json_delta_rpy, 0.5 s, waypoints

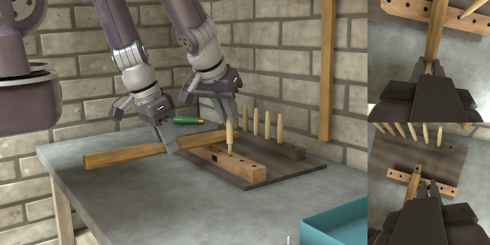R 523 -64 139, 48 22 -85, 42 -91 0, 12. L 396 -2 77, 34 -1 -94, -2 -100 0, 27. Base. Camera -1 -812 348, 46 85 -23, 87 -49 -5

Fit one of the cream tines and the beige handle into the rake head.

{"right": {"position": {"x": 3.4, "y": 2.2, "z": -12.8}, "rotation": {"roll": 0.0, "pitch": 0.0, "yaw": 0.1}, "grip": 0.00}, "left": {"position": {"x": 0.2, "y": 0.5, "z": 0.3}, "grip": 0.18}, "base": {"forward": 0.1, "left": 0.0, "turn_left": 0.0}}
